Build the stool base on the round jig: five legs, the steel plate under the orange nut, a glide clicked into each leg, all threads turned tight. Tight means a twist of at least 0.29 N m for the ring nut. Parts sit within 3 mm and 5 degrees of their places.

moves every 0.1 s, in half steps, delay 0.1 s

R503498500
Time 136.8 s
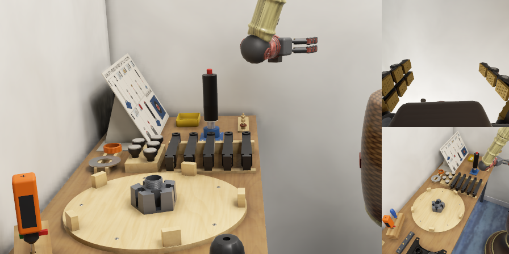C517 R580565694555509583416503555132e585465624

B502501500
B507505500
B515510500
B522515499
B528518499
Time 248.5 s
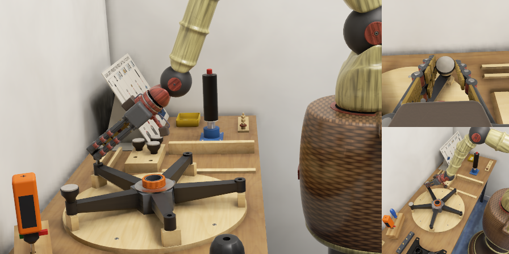C517 R433617606423563507509501600040e536480597

R504536502
R507534502
R504536502
hold
hold
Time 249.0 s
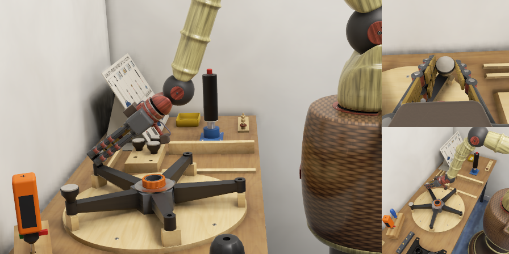C517 R433620606420560507509501600040e532485597

R504518502
R503506503
R501492502
R501484502
R501482502
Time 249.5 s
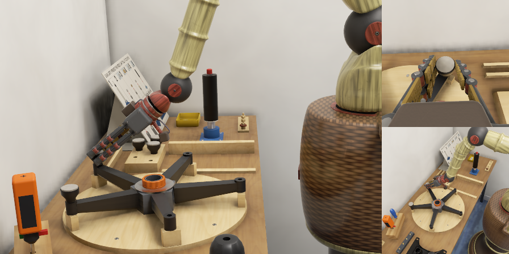C517 R433620606423563507509500600040e534483597

hold
hold
R501484502
R500486503
R501494504
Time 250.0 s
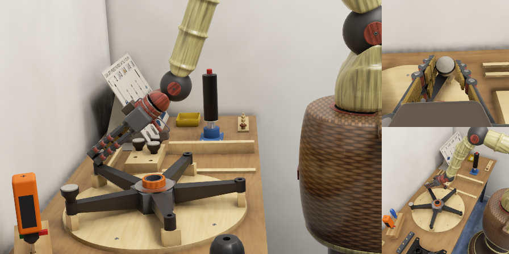C517 R433619606423563508510500600040e535482597

R501500504498500501511
R501502504
hold
hold
Re478496505
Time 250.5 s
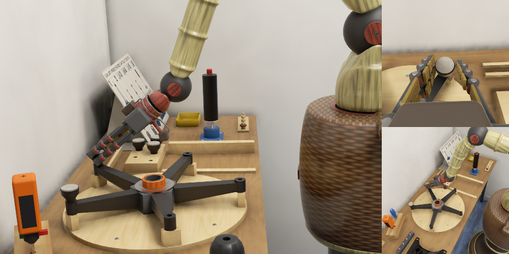C517 R433620607423563507510500600049e534483597

hold
R503494500
R504476502
R504450502
R504422505
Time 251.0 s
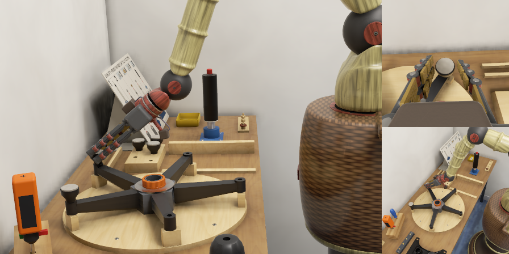C517 R433615607422563507510500600051e536478597

R510412512500502500500
R528432542499508498500
R545466572500514497500
R557502593500518497500
R563526599500520497500
